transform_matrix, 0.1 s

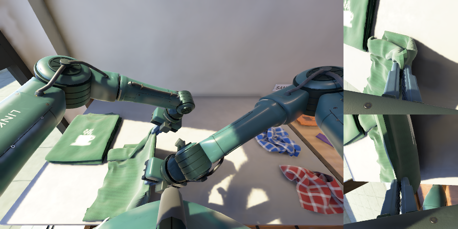R 285 68 973, 13 54 -83, 0 -84 -55, 5. L 487 69 974, 13 53 -84, 1 -85 -53, 7. Base. Head 0 41. Camera 113 0 1402, 75 0 -66, 0 -100 0
right matrix: 0.991 -0.003 0.133 0.285 -0.076 -0.837 0.543 0.068 0.110 -0.548 -0.829 0.973; gripper: 0.005
left matrix: 0.992 0.005 0.130 0.487 -0.065 -0.847 0.527 0.069 0.113 -0.531 -0.840 0.974; gripper: 0.007
base: 0.000 0.000 0.000
head: -0.001 0.722

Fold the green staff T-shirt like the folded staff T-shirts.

right matrix: 0.992 -0.008 0.126 0.284 -0.068 -0.873 0.483 0.042 0.106 -0.488 -0.866 0.949; gripper: 0.004
left matrix: 0.992 0.005 0.130 0.487 -0.057 -0.882 0.467 0.043 0.117 -0.470 -0.875 0.949; gripper: 0.005
head: -0.001 0.723
